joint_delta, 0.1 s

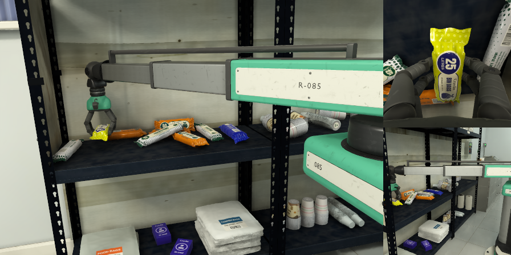R joints 57 273 268 0 -90 -52, 600 -862 82, 0 0 -100, 100 -9 0, 48, tips 18 -31 147, 18 34 147, -18 33 147, -18 -34 147. Torso joints 598. Camera 517 459 412, -21 -95 -25, -97 23 -4

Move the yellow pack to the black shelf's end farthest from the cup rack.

R500500500500500500485t500503499i500495499m500495499r500505500 T471
